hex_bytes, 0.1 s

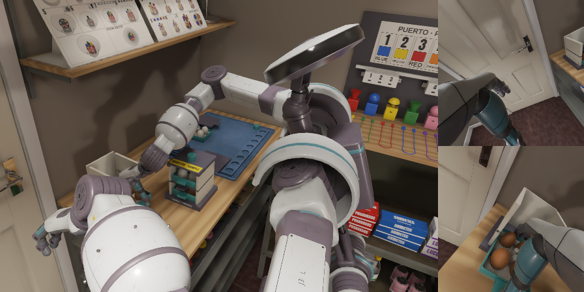R -311 875 1042, 0 100 0, -84 0 54, 119, tips 22 -28 144, 31 139 148, 7 139 150. L -304 627 534, -1 100 0, 96 1 -29, 119, tips 22 14 152, 30 -130 154, 6 -130 154. Base. Camera 931, 3 51 86, 100 -5 0

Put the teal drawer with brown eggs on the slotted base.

802877803800800800000800800800800800800800800800800800800800800800000800800800800800800800800800800800800
